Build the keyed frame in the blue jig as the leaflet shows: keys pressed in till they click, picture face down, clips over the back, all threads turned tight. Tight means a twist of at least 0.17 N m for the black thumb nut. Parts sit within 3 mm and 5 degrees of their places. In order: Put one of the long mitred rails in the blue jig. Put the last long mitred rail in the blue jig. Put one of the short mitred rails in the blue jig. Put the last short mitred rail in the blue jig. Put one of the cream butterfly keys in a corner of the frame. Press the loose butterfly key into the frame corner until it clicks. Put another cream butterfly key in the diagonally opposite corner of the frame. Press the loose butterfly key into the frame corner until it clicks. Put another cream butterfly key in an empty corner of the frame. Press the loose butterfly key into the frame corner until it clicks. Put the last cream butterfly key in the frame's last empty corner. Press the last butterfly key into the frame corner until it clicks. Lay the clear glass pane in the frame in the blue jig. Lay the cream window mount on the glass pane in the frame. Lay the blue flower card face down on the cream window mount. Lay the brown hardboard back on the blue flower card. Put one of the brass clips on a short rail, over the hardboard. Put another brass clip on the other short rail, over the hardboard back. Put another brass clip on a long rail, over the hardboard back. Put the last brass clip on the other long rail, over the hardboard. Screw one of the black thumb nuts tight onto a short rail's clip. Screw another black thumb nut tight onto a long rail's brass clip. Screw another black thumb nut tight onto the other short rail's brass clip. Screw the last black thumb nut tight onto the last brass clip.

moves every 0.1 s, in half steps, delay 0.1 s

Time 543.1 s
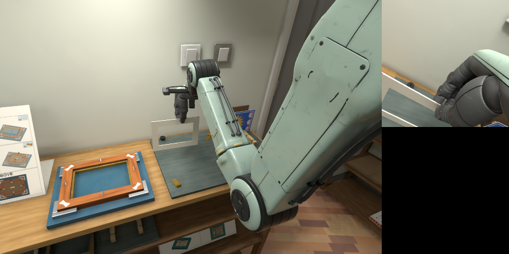C531 R495598423496599509478490597000t520547648i531564650m508566649r486551567e539581318

R402498457499504502500
R402498457499504502500
R402496457496504502500
R402496457496506502500
R402498457
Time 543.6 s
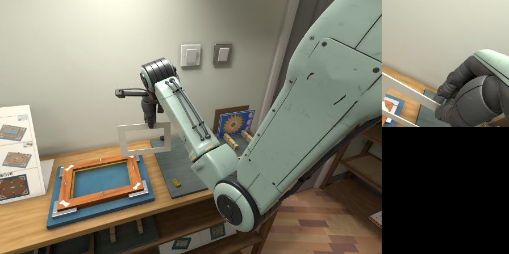C531 R468597410495600508483492598000t520547648i531564650m508566649r486551567e532580318

R402498457499504502500
R405498456497506501500
R405500456497506501500
R409502461498504503500
R428510468
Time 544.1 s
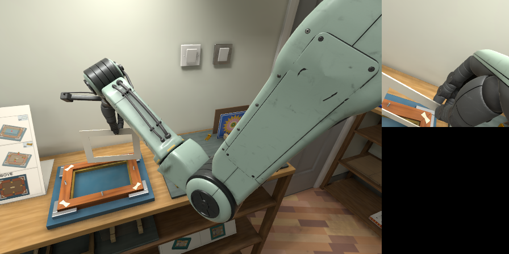C531 R439597397495600507489493599000t520547648i531564650m508566649r486551567e516576320

R453516478499502502500
R478512489
hold
hold
hold
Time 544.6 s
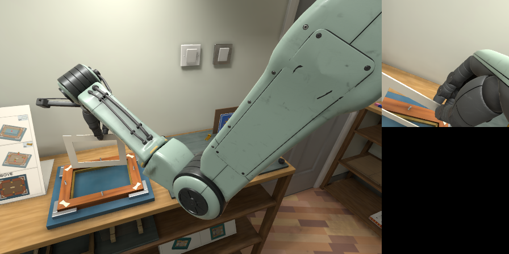C531 R432600394495600506490493599000t520547648i531564650m508566649r486551567e512575320

R500512500
R497522501501498498500
R497520505507490500500
R496510510511480502500
R498506511512476503500
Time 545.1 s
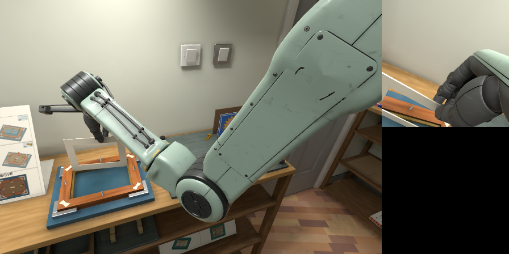C531 R432603395494599509484490598000t520547648i531564650m508566649r486551567e514575319

R498504511514476504500
R501504503513482506500
R503504495511492505500
R504504490510498504500
R504504490507500504500
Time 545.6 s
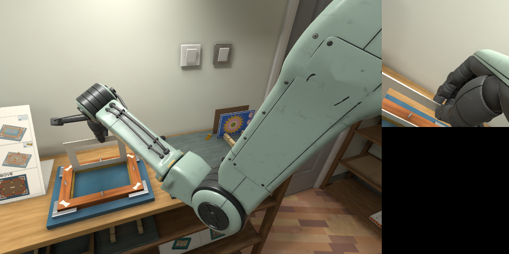C531 R432604396489598519470479593000t520547648i531564650m508566649r486551567e521578316

R503502495505502503500
hold
R500500500500500500500
hold
R501502498501498498500t501505499i499497499
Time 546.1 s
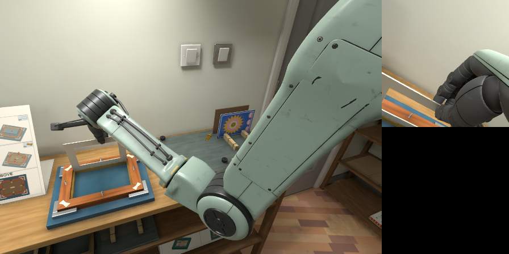C531 R432605396488597522471475592000t520547648i531564650m508566649r486551567e523579314

R504510486510494499500t500502500i500499500m500499500
R508518475519490500500t500499500i500501500m500501500
R513526468519492500500
R514528466513496501500t500499500i500501500m500502500
R513530468t500499500i500501500
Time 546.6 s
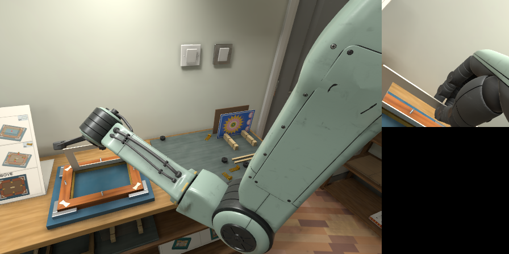C531 R434608391487594533466465587001t519546649i531565650m508566649r486551567e530581309

R511530471504500500500t500497500i500503500m500503500
R511532474t500493499i500509499m500506500r500499504
R509534473t500490500i500512500m500509500r500498506
R509534477t500489500i500512500m500511500r500499506
R507534481t500490500i499509500m500510500r500499507
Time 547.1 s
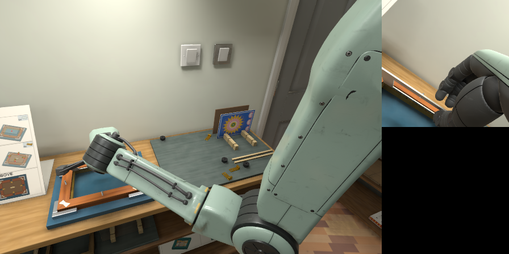C531 R437617383486593535466462586019t519537648i531576650m508575649r487550572e537582304

R506536483m500506500r500499506
R507534485r500499505
R505530489
R504528490
R504524493
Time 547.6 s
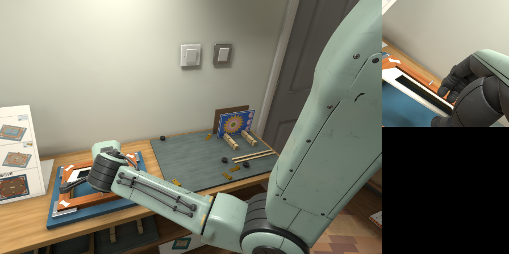C531 R438626379486593535466462586034t519529648i530583650m508583649r487548579e540582302

R504522493
R502516492
R504508490
R505502489
R506500487
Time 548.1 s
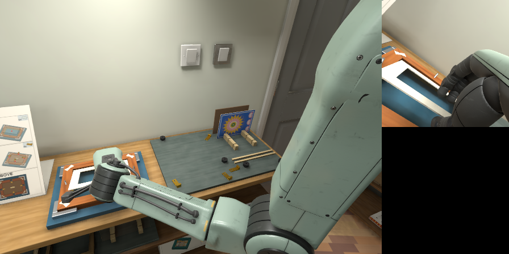C531 R439630377486593535466462586034t519529648i530583650m508583649r487548579e542582302

R506500487
R506500487
R504496486
R506490487
R506478487
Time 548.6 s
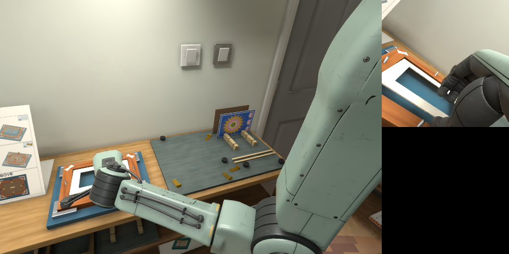C531 R441630373486593535466462586034t519529648i530583650m508583649r487548579e544583301

R505468489
R501478494
R501492498
hold
hold
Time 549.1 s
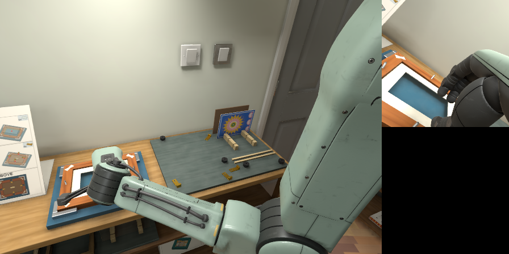C531 R442625371486593535466462586034t519529648i530583650m508583649r487548579e546583300

R517496515498500499500t500501500i500499500m500499500
R540492531t500505500i500495500m500495500
R566486550496500500500t500508500i500492500m500492500
R583482563494500499500t500509500i500495500m500496500
R590480567t500503500i500495500m500495500
